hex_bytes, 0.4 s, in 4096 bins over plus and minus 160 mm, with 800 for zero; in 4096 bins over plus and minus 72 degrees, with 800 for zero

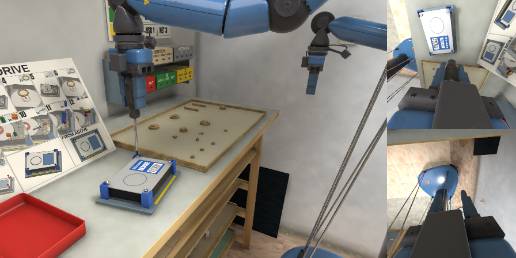R 430 210 967, -1 100 0, 39 0 92, 45. L -139 172 622, 1 100 -1, -83 2 56, 30. Base. Camera 360, 1 36 93, 100 -2 0

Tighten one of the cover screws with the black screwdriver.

8008008008008008008427F680180E7F47F32A1FF8800800800
